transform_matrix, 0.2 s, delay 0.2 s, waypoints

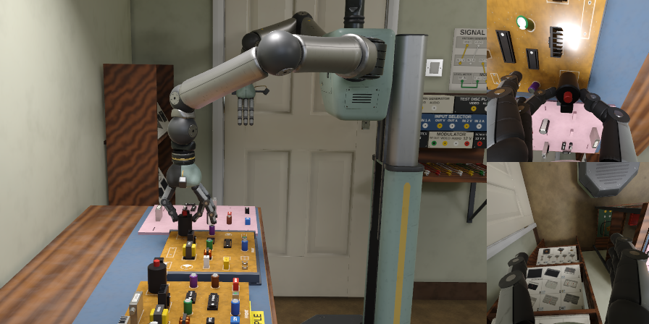R 390 -395 1023, 0 0 -100, 0 100 0, 126, tips 0 -75 145, 23 74 147, 0 74 147, -23 74 147. L 555 354 843, -1 -3 -100, 100 0 -1, 32, tips 0 26 145, 23 -77 145, 0 -24 146, -23 -77 145. Base. Camera 410 1599 1237, -1 -98 -19, -100 0 1
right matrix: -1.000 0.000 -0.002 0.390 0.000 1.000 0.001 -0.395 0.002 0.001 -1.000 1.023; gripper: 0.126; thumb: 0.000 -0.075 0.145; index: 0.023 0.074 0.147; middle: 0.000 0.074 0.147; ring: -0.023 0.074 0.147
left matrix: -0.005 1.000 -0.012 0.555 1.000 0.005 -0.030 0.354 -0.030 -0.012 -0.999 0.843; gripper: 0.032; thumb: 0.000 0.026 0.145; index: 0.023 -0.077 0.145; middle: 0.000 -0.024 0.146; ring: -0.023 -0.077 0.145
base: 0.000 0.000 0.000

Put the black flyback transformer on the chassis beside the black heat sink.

right matrix: -1.000 0.001 -0.001 0.391 0.001 1.000 0.001 -0.395 0.001 0.001 -1.000 1.023
left matrix: -0.006 1.000 -0.011 0.556 1.000 0.005 -0.027 0.354 -0.027 -0.011 -1.000 0.844; gripper: 0.017; thumb: 0.000 0.013 0.141; index: 0.023 -0.078 0.145; middle: 0.000 -0.003 0.139; ring: -0.023 -0.078 0.145
